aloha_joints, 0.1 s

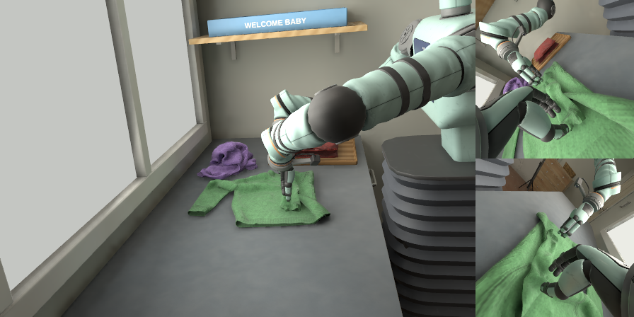R joints 36 31 -28 99 96 -95 -14, 452 -95 836, 0 0 -100, 10 100 0, 23, tips 13 22 105, 17 57 105, 4 57 105. L joints 73 54 -87 105 99 -38 -13, 431 76 834, 0 0 -100, -13 99 0, 23, tips 13 -22 104, 18 -57 105, 3 -57 105. Torso joints 251. Base. Camera 323 1092 1290, 21 -92 -32, -98 -19 -9
[1.272, 0.945, -1.514, 1.833, 1.732, -0.665, -0.235, 0.28, 0.013, -0.022, 0.104, 0.018, -0.057, 0.105, 0.003, -0.057, 0.105, 0.632, 0.543, -0.491, 1.723, 1.675, -1.656, -0.237, 0.28, 0.013, 0.022, 0.105, 0.017, 0.057, 0.105, 0.004, 0.057, 0.105, 0.251, 0.000, 0.000, 0.000]

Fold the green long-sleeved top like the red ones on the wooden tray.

[1.285, 1.002, -1.515, 1.895, 1.702, -0.661, -0.168, 0.28, 0.013, -0.022, 0.104, 0.018, -0.058, 0.105, 0.003, -0.058, 0.105, 0.647, 0.571, -0.478, 1.748, 1.689, -1.660, -0.178, 0.28, 0.013, 0.022, 0.104, 0.017, 0.057, 0.105, 0.003, 0.058, 0.105, 0.251, 0.000, 0.000, 0.000]
